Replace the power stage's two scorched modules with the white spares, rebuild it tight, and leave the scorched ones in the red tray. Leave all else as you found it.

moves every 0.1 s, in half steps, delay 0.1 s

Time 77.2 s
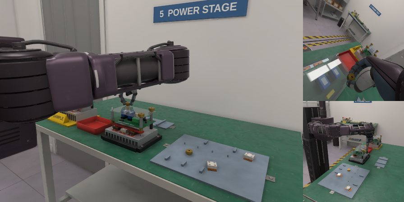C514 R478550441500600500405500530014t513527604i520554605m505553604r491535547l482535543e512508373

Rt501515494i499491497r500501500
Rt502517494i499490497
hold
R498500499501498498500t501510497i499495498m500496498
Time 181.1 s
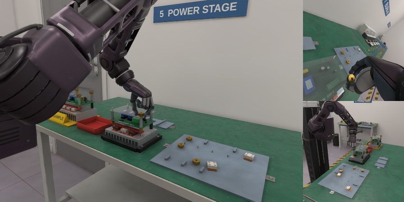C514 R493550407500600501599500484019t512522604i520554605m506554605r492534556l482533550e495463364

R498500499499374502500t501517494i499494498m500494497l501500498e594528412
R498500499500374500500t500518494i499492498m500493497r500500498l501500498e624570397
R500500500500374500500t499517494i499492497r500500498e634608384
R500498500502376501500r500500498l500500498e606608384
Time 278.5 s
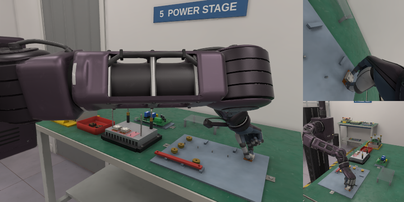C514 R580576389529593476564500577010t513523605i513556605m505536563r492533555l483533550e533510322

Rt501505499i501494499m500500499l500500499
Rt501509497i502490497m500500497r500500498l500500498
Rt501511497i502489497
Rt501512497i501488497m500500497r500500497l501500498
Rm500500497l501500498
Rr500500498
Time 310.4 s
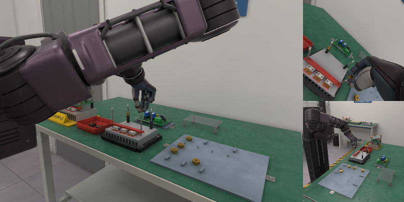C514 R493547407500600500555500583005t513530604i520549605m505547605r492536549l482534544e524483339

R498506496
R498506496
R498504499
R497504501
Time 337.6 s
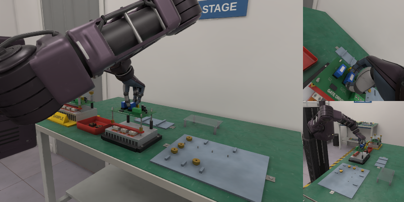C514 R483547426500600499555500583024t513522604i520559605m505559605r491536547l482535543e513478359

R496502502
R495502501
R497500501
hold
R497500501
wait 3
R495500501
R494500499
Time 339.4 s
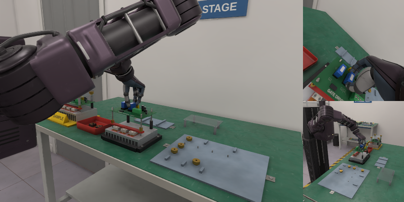C514 R483547426500600499555500583024t513522604i520558605m505559605r491536547l482535543e513479359

hold
R495498501
R495500501
R494500499
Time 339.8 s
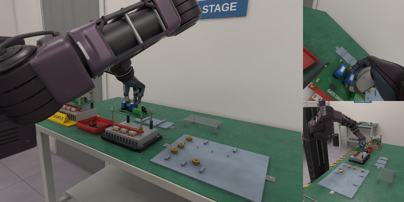C514 R483548426500600499555500583024t513522604i520558605m505559605r491536547l482535543e513479359

Rt500515496m500493499
R498498496
R499500497
R498506499
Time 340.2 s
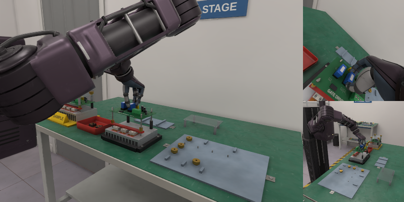C514 R483548426500600499555500583024t512522604i520558605m505559606r491536547l482535543e513479359

R497510501
R497510501
R497510501
R497510501
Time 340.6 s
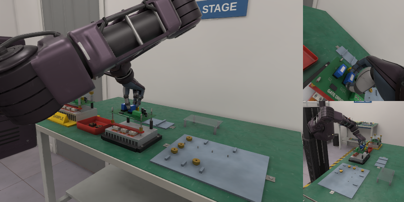C514 R483550426500600499555500583024t512522604i520558605m505559606r491536547l482535543e513480360

R497510501
R497510501
R498510499
R498510499
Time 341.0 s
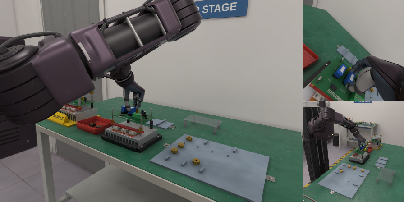C514 R483552426500600499555500583024t512522604i520558605m505559606r491536547l482535543e513481361

R498510499
R497512501
R496512500
R497510501
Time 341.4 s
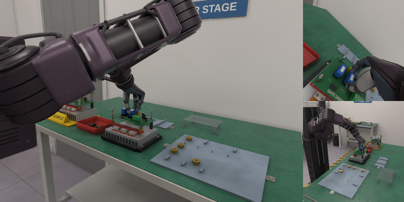C514 R483554426500600499555500583024t512522604i520558605m505559606r491536547l482535543e513483361

R498508499t501508498i500496499m500496498
R498506499t500501500i500499500m500499500
Rt500498500i500502500m500502500
Rt500497500i500504500m500504500
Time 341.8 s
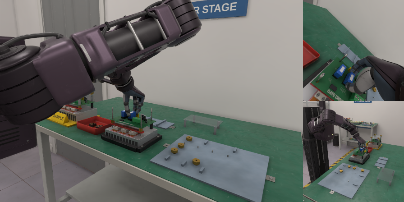C514 R483556426500600499555500583026t512521604i520559605m505559606r491536547l482535543e514484362

Rt500492500i500509500m500509500r500500501l500500501
Rt500492500i500506500m500507500r500499503
Rt500495500m500504500l501499504
Rr500498505l500499503
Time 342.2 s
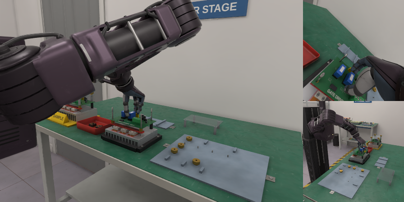C514 R483556426500600499555500583041t512513605i520567605m505567606r491535549l481535544e514484362

Rm500499499r500500504l501498503
Rl501499503
Rr500500502
hold
Rr500500501l500500501
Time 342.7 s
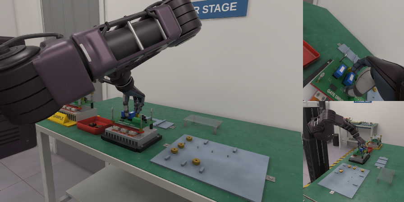C514 R483556426500600499555500583042t512512605i520567605m505566605r491534554l482533549e514484362

R497496501r500500501l500500501
R497480501
R497460501t500505500i500496500m500496500r500499501e494472487
R497444501498494496500t500512500i500488500m500489500e491462483
R497438501492486493500i500488500m500489500e490460482
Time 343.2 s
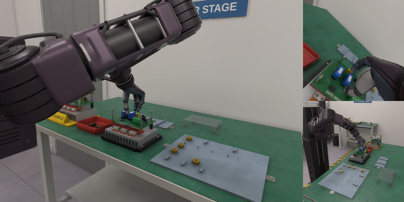C514 R483553426500600499555500583040t512513605i520566605m505565605r491534555l482533550e513482361

R511446504488474488500t501504499i500499500m500499500e495470481
R528462507483464481500t500502500i500497500m500498500
R550476513477448472500t500503500
R564484517469434466500t501509498i499494499m500494499r500500498l500501498
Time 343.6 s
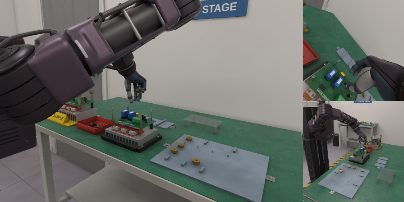C514 R486543427508599493542503591023t513522604i520558605m505558605r491534556l482533550e512476357

R572494519465424461500t500501500i500499500m500499500r501500500l501500500
R573506518464422458500t500505499i500497500m500497500r500500499
R571512514464420458500t500499500i501500500m500500501r500500501l500500501e502512508
R571516514463418457500t500497500i500501500
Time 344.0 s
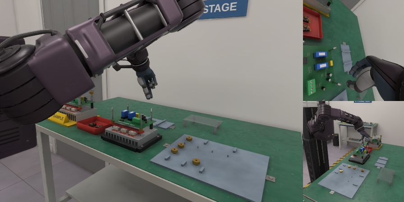C514 R501541430538591483499519598014t513527604i520553605m505554605r492534555l483533550e513477357

R567516512463418457500t500496501m500501500
R567518512463418457500
R568522510464418458500
R567526509464420458500e505520508
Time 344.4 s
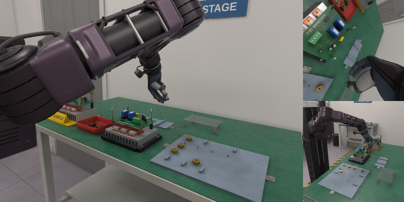C514 R514544432566575490462544582016t513525604i520554605m505554605r492534555l482533550e514481359

R566532506463420457500e508526507
R565538508463418457500e517542503
R566546506463418457500
R568552507464420458500e523556497
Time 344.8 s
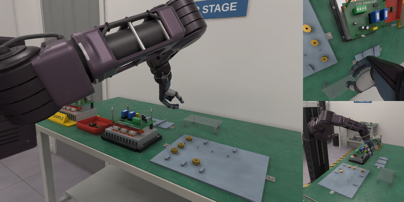C514 R530550435583551520445576534017t513524604i520554605m505554605r492534555l482533550e516487360

R564550505467426462500e519550495
R557548506469434466500
R548540505477446472500
R535530504484462479500e511536493
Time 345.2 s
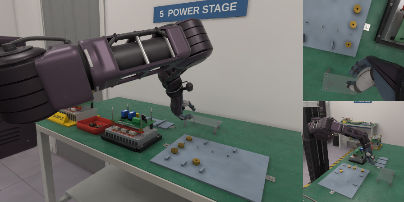C514 R543559438577539551461591490017t513524604i520554605m505554605r492534555l482533550e520497359

R520516502491478488500e510528492
R507506500
hold
hold
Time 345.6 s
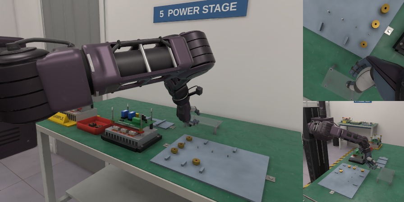C514 R548564439570536562473593476017t513524604i520554605m505554605r492534555l482533550e522502359

hold
R500512504
R501524510
R504534516500502500500
R507532523
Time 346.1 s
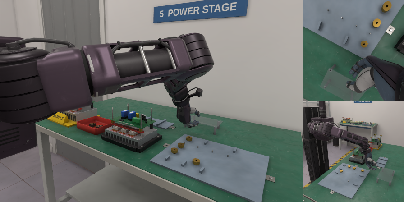C514 R548566440570536561473593477017t513524604i520554605m505554605r492534555l482533550e521504360

R514524527
R517514531
R518506529
R514504524500502500500
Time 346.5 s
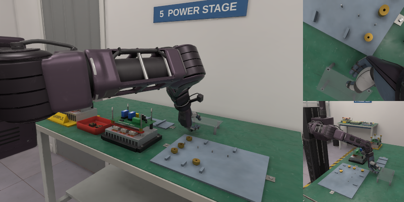C514 R551571445571536561473593477017t513524604i520554605m505554605r492534555l482533550e518509365

R506502513
hold
hold
Rt500505500i500496500m500495500
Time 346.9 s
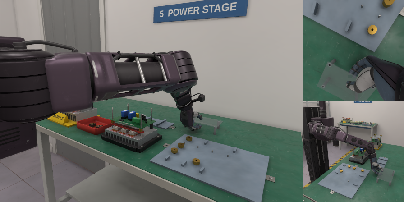C514 R553572448571536560472593477017t513524604i520554605m505554605r492534555l482533550e516512368

hold
Rt500505500i500495500m500495500
Rt500504500i500495500m500495500
Rt500504500i500495500m500495500
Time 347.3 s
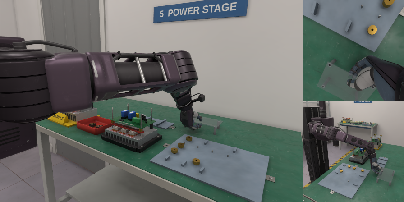C514 R553572448571536560472593477008t513529604i520550605m505549605r492534555l482533550e516512368

Rt500504500i500495500m500495500
Rt500505500i500495500m500495500
Rt500504498i500498499m500498498
Rt501512495i499496497m499495496r500500498l500500498
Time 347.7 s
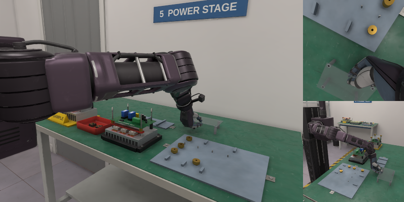C514 R553572448571536560472593477001t513531605i520545606m506545606r492534555l482533550e516512368

Rt502519492i498493496m499492495l501500498
Rt502518492i498492496r500500497
Rm499491496l501500498
Rm499491495r500500498
Ri497491496m499490495r500500498l500500498
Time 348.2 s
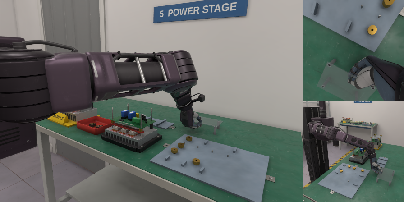C514 R553572448571536560472593477000t513534604i521545605m505545605r492534553l483533548e516512368

Rt502516493r500500498l500500498
hold
R498494499504500493500r500500498l500501498
R498488499511500486500
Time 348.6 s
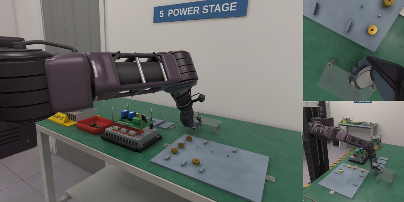C514 R553572448571536560473593477000t513534604i519545605m506545605r492533550l482533545e516512368

R497484498518500478500
R497482498522500474500m499491495r500501499l500501499
R497482498525500470500e514504480
R496484500525500470500
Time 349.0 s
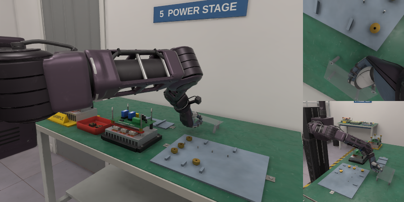C514 R553569448575517563487598489000t513534604i519545605m506544605r492534548l482535543e518510366

R496488500520500477500
R497490501513498487500t501517493i499492497r500501499
hold
hold
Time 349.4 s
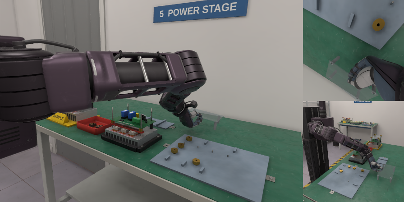C514 R553566448576500565500600500000t513533604i520544605m506544604r492535548l482535543e519512364

hold
R483486493
R466472487m499493496r499501499
R446454477
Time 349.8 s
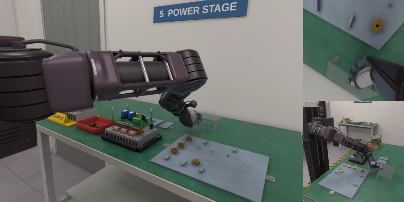C514 R552565447576500565500600500000t513533604i520544605m506544604r492535547l482535543e520511363

R430442473
R420432467
R414428465
R412426464
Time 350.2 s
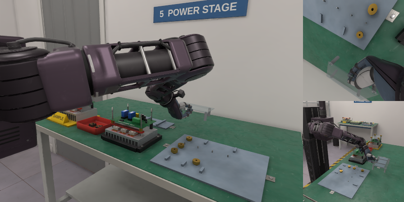C514 R538554442576500565500600500000t513533604i520544604m506544604r491536547l482535543e521503359

R410426463e487438495
R409430465501500498500e475424504
R409438465501498498500e459408511
R412454464e449406516
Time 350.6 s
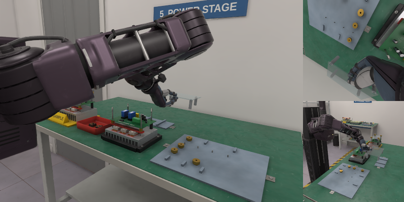C514 R521540435576499565500600501000t513533604i520544604m506544604r491536547l482535543e519491358

R412470464e438414522
R406486463e426422531
R397494458t502519492m499494497e408424538
R395500457e402432540
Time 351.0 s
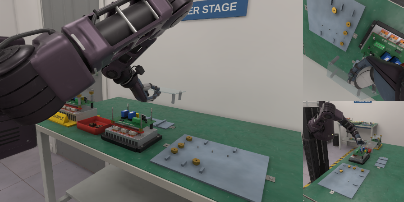C514 R506535428575499566500600501000t513533604i520544604m506544604r491536547l482535543e508475362

R399502459e397444537
R414510465e408462534
R427516471e422480533
R443518475
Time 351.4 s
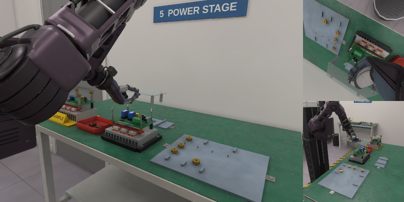C514 R486536420575499566501600501000t513533604i520544605m506544604r491536547l482535543e489464369

R456514483e477510523
R476506490e495512513
R490502497
hold
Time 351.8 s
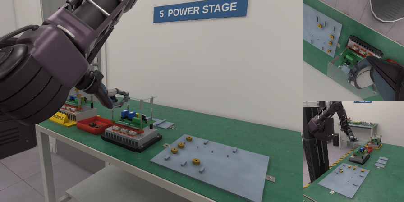C514 R479539417575499566501600501000t513533604i520544605m506544604r491536547l482535543e482464374

hold
hold
R497502501501500498500
R496504500502500497500
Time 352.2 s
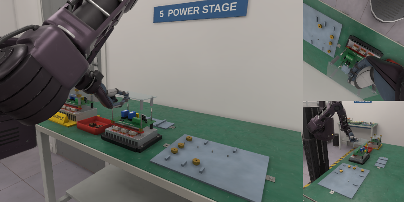C514 R479539417575499566501600501000t513533604i520544605m506544604r491536547l482535543e482465374

R496508500503500495500
R496508500504502493500e475502515
R497510501e473502514
R496508500502500497500
